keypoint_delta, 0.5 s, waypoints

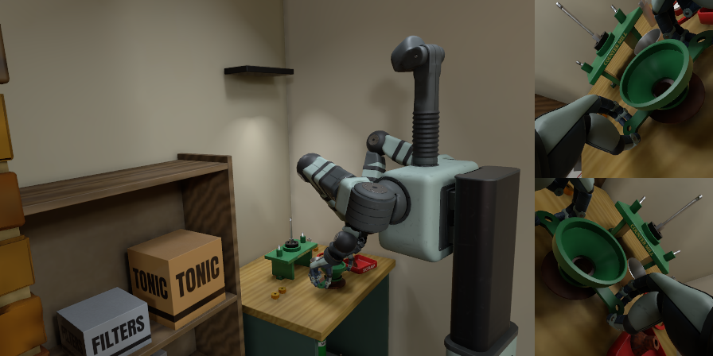R 252 606 1353, 0 100 -1, -83 1 56, 21, tips 12 19 104, 20 52 105, 5 52 105, -8 34 49. L 154 606 1225, -2 100 -1, 76 1 -66, 22, tips 13 -22 104, 20 -56 105, 5 -56 105, -8 -34 49. Base. Camera 639, -1 18 98, 100 5 0

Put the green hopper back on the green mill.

R496455504488500509512500492t502515497i499493498m500493497r500501498 L497454503488500509510500490t500487497i499506499m500508497r500499498 B500500500
